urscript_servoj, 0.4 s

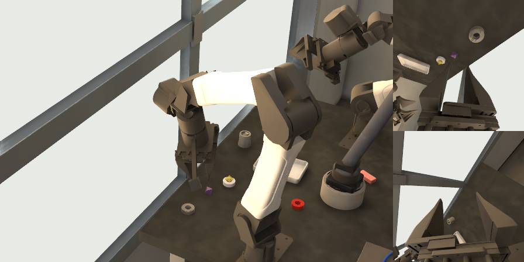R joints 20 -64 146 52 102 -120, 271 -298 171, 73 6 -68, -46 -69 -56, 75. L joints 14 -12 127 55 68 -49, 270 211 70, 6 -41 -91, 91 40 -12, 36. Camera -350 1220 955, 45 -71 -54, -83 -55 3
servoj([0.3550, -1.1219, 2.5410, 0.9146, 1.7755, -2.0940]) # right
rq_move(0) # right
servoj([0.2510, -0.2177, 2.2169, 0.9651, 1.1795, -0.8498]) # left
rq_move(133) # left

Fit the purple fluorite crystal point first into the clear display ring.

servoj([0.2800, -0.2332, 2.3054, 0.8958, 1.0843, -1.0840]) # left
